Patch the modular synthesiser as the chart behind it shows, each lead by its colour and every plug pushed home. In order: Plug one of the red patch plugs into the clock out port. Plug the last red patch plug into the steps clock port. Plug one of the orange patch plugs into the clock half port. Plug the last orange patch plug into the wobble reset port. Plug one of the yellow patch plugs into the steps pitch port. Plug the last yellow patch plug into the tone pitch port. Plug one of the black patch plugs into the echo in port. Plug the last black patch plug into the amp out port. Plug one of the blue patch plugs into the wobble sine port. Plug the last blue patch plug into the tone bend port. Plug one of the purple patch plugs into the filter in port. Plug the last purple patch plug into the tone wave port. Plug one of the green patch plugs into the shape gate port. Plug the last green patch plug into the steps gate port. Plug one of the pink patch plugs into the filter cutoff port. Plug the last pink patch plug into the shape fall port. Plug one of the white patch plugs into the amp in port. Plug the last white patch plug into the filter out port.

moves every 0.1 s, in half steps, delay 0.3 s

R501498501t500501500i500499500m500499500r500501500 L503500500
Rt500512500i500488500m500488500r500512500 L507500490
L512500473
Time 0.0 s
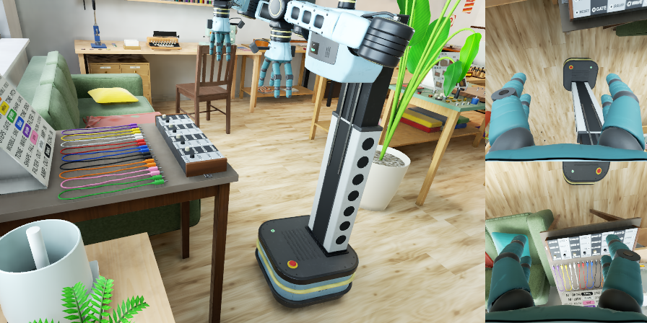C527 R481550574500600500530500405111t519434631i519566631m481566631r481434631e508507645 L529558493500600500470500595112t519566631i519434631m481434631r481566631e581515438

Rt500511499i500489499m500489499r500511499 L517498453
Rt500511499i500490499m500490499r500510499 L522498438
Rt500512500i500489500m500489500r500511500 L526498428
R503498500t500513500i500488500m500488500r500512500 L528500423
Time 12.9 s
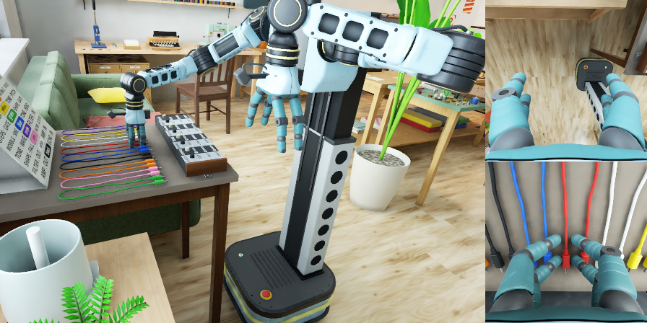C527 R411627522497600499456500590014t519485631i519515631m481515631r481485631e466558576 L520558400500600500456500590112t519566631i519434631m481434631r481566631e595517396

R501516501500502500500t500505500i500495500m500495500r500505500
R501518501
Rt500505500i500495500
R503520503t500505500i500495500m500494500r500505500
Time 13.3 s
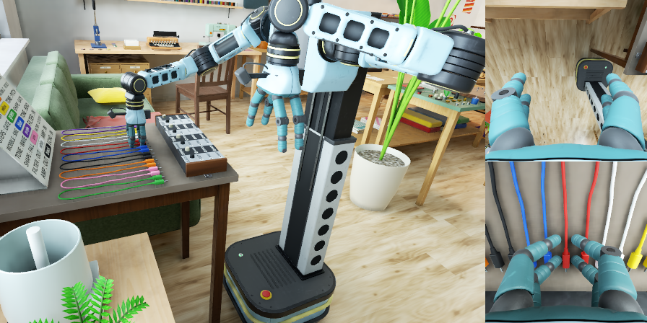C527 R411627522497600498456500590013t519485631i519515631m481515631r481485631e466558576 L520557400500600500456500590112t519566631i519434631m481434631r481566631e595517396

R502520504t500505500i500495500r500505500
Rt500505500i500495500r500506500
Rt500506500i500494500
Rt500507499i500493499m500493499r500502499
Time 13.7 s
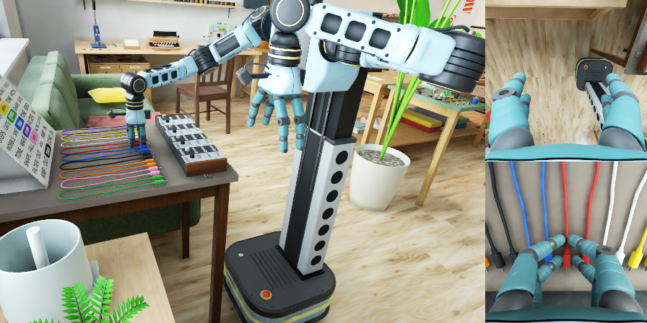C527 R411627522497600499457500590001t519492631i519509631m481515632r481487631e466558575 L521558400500600500456500590112t519566631i519434631m481434631r481566631e595517396

Ri500492499m500497499
Rt500511495i500485493m500486495r500514495
R502520504t500518490i500474485m500475488r500525488
R502510504t500525484i500466476m500467480r500532480
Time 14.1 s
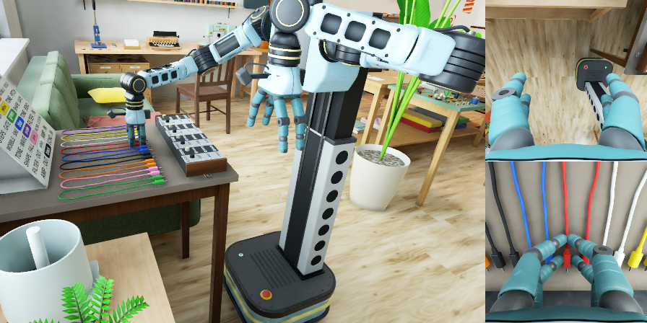C527 R411626522497600499456500590000t519494633i519508633m481514632r481488632e466558575 L521558400500600500456500590112t519566631i519434631m481434631r481566631e595517396

R502496504t500524485
R501474501
R503456503m500468481
R503456503
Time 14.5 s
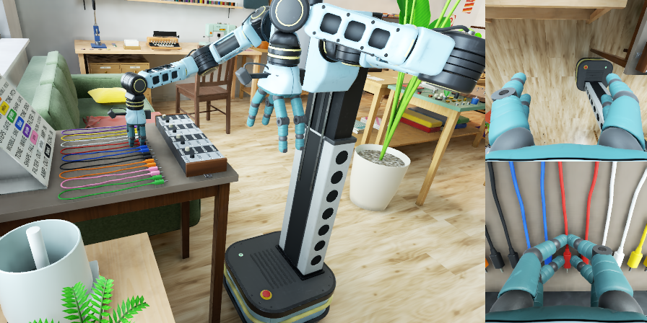C527 R411627522497600499456500590000t519496632i519507632m481513631r481491631e466558576 L520558400500600500456500590112t519566631i519434631m481434631r481566631e595517396

hold
hold
hold
hold
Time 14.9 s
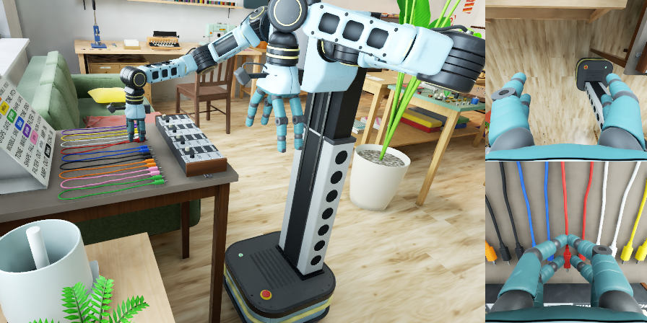C527 R411621523497600499457500590000t519496632i519506632m481512631r481491631e466558578 L520557400500600500456500590112t519566631i519434631m481434631r481566631e595517396

hold
hold
R501512501
R501526501
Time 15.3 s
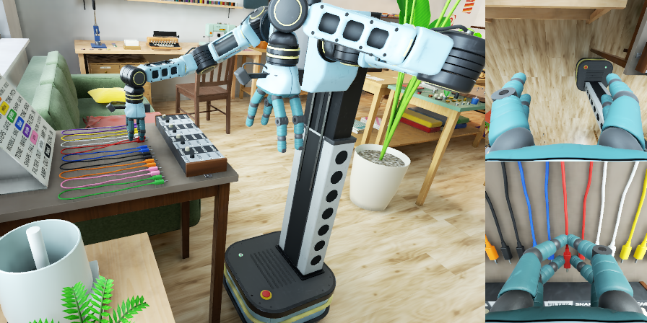C527 R411621522497600499457500590000t519496632i519506632m481512631r481491631e466557578 L520558400500600500456500590112t519566631i519434631m481434631r481566631e595517396

R501532501
R501528501i500468478r500530481
R501518501t500514491i500476485m500476487r500522487
R501510501t500499497i500495495m500491496r500506496
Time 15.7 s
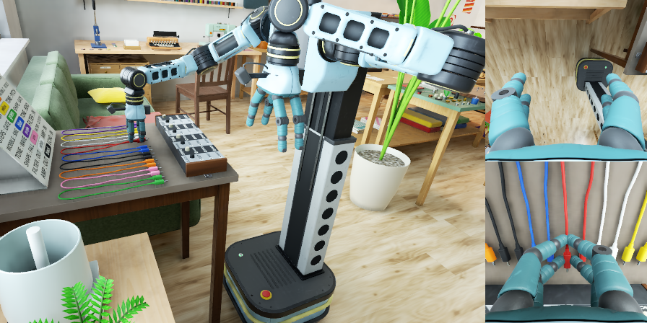C527 R411623522497600499457500590000t519496632i519506632m481512631r481491631e466558577 L520558400500600500456500590112t519566631i519434631m481434631r481566631e595517396

Rt500489500i500508499m500503500r500494500
R503498503t500487500i500511499m500504500r500493500
R501496501m500505500r500493500
R501494501t500496500m500503500r500496500
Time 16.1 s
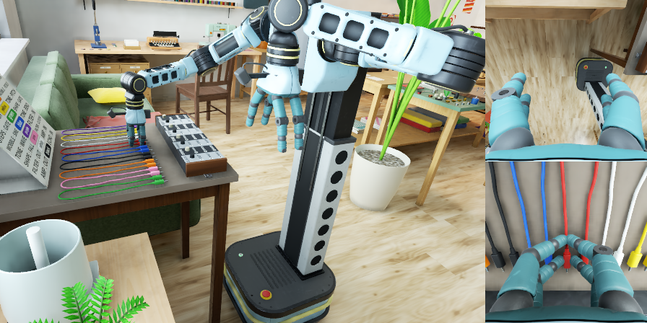C527 R411626522497600499457500590000t519494630i519507631m481513631r481489631e467559576 L520558400500600500456500590112t519566631i519434631m481434631r481566631e595517396

R501494501i500502500m500501500r500499500
R501492501
R501484501
R500478503
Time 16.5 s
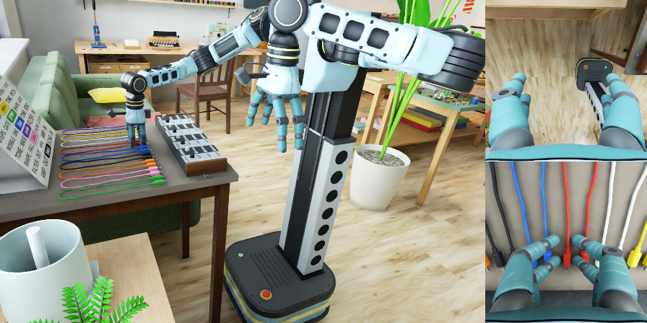C527 R411626522497600499457500590017t519483631i519517631m481517631r481483631e467559576 L520558400500600500456500590112t519566631i519434631m481434631r481566631e595517396

R500480503
hold
R503496503
hold
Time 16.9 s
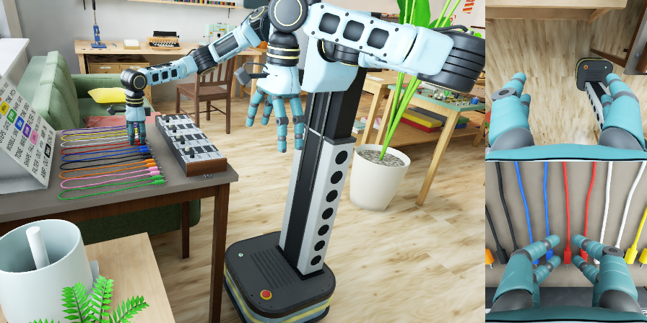C527 R411623522497600498457500590017t519483631i519517631m481517631r481483631e466558577 L520558400500600500456500590112t519566631i519434631m481434631r481566631e595517396

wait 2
R502506504500502500500t500502499i500497499m500496499r500503499
R502512504499506499500t500508497i500487496m500486495r500513495
R502512504t500503499i500496499m500495498r500505498
Rt500509497i500486495m500486494r500514495
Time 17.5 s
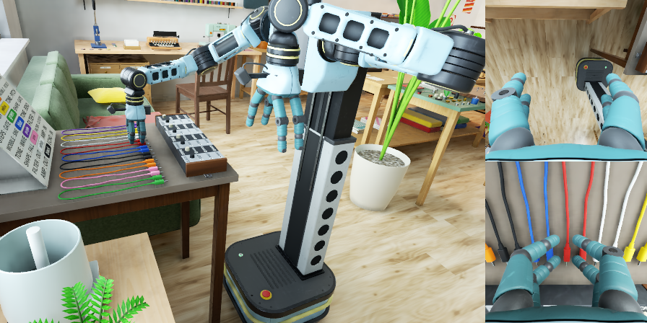C527 R411623522497600499457500590017t519483631i519517631m481517631r481483631e466558577 L520558400500600500456500590112t519566631i519434631m481434631r481566631e595517396

R501502501500502500500t500497502i500505503m500506503r500494503
hold
hold
hold
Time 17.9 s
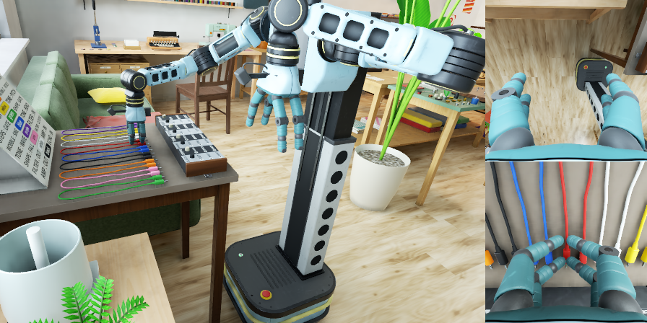C527 R411624523498600498459501591000t519491628i519506628m481506627r481493628e467558577 L520558400500600500456500590112t519566631i519434631m481434631r481566631e595517396

R501502501i500502500
R501506501
R503510503m500501500
R501512501
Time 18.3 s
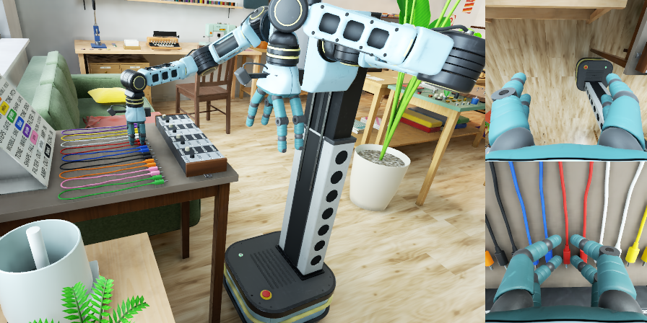C527 R411625523498600498459500591012t519486631i519514631m481514631r481485631e467559577 L520558400500600500456500590112t519566631i519434631m481434631r481566631e595517396

R501514501
R501514501
R501514501
R501498501
